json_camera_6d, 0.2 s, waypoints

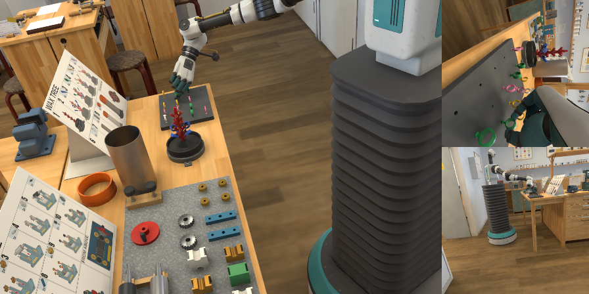R -166 -200 1565, -51 74 45, 14 58 -80, 7, tips 15 31 124, 16 62 126, 7 44 69, -10 41 62, -21 40 56. Base. Camera 1657, -16 -78 -60
{"arm": {"position": [-0.166, -0.200, 1.565], "rotation": [0.849, 0.341, 0.403, 0.145, 0.585, -0.798], "gripper": 0.007, "thumb": [0.015, 0.031, 0.124], "index": [0.016, 0.062, 0.126], "middle": [0.007, 0.044, 0.069], "ring": [-0.010, 0.041, 0.062], "little": [-0.021, 0.040, 0.056]}, "base": [0.000, 0.000, 0.000]}

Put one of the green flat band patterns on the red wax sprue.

{"arm": {"position": [-0.167, -0.207, 1.559], "rotation": [0.849, 0.341, 0.404, 0.146, 0.584, -0.799], "gripper": 0.000, "thumb": [0.016, 0.035, 0.123], "index": [0.016, 0.058, 0.124], "middle": [0.007, 0.044, 0.070], "ring": [-0.010, 0.041, 0.062], "little": [-0.021, 0.039, 0.056]}, "base": [0.000, 0.000, 0.000]}
